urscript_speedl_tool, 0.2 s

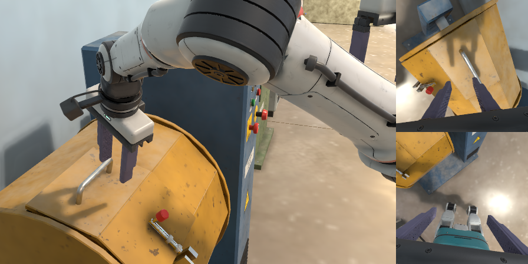R 353 253 736, 0 100 0, 89 0 46, 128. L -162 400 666, -19 91 36, -70 -38 60, 53. Camera 1430, 0 44 90, 100 0 0

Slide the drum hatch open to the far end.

speedl(in_tool([0.000, 0.000, 0.000, 0.00, 0.00, 0.00]), a=5) # right
rq_move(0) # right
speedl(in_tool([0.048, 0.096, 0.054, -0.38, 0.10, -0.97]), a=5) # left
rq_move(149) # left
